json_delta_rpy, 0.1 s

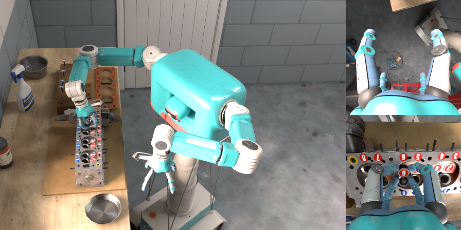R 427 -253 157, -18 19 -97, 97 22 -14, 34, tips 0 -22 123, 22 0 123, 0 25 123, -22 0 123. L 460 277 311, 0 0 -100, 0 -100 0, 126, tips 0 73 123, 73 0 123, 0 -73 123, -73 0 123. Base. Camera 1070 911 1441, -52 -52 -68, -75 66 8

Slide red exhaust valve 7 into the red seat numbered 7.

{"right": {"position": {"x": 1.3, "y": -3.6, "z": 10.5}, "rotation": {"roll": -0.3, "pitch": -0.4, "yaw": 0.0}, "grip": 0.38, "middle": {"middle_x": 0.0, "middle_y": -0.9, "middle_z": -0.5}}}
